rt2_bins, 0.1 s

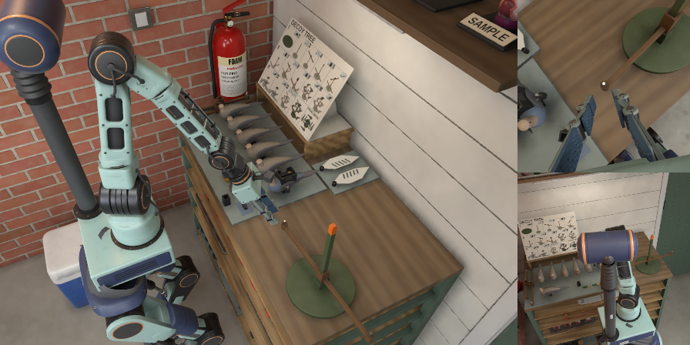R 410 -100 111, 43 -22 -88, -45 -89 0, 33. Base. Camera 35 -785 1092, 30 63 -72, 90 -43 0

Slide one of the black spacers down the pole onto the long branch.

0 130 141 126 128 128 120 194 128 128 128
